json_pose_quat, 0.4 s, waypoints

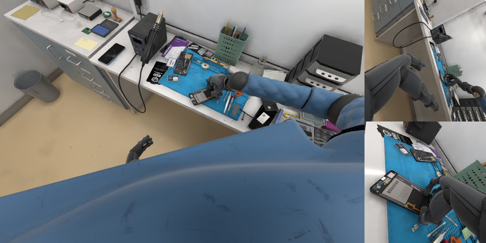R 483 -280 758, 0 0 -100, 100 4 0, 18, tips 17 22 107, 26 69 108, 6 43 74, -13 40 67. L 265 69 788, 24 -97 8, -91 -19 37, 96, tips 17 13 122, 29 -106 123, 6 -107 125, -18 -107 121. Head -15 66. Camera 103 -16 1371, 39 -11 -91, -26 -97 0
{"right": {"position": [0.483, -0.280, 0.758], "rotation": [0.001, 0.691, 0.723, 0.002], "gripper": 0.018, "thumb": [0.017, 0.022, 0.107], "index": [0.026, 0.069, 0.108], "middle": [0.006, 0.043, 0.074], "ring": [-0.013, 0.040, 0.067]}, "left": {"position": [0.265, 0.069, 0.788], "rotation": [0.555, 0.603, -0.311, 0.481], "gripper": 0.096, "thumb": [0.017, 0.013, 0.122], "index": [0.029, -0.106, 0.123], "middle": [0.006, -0.107, 0.125], "ring": [-0.018, -0.107, 0.121]}, "head": [-0.262, 1.154]}

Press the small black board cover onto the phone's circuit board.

{"right": {"position": [0.482, -0.280, 0.746], "rotation": [0.000, 0.691, 0.723, 0.000], "gripper": 0.010, "thumb": [0.018, 0.029, 0.106], "index": [0.026, 0.064, 0.107], "middle": [0.006, 0.043, 0.071], "ring": [-0.013, 0.040, 0.064]}, "left": {"position": [0.266, 0.069, 0.787]}, "head": [-0.264, 1.153]}
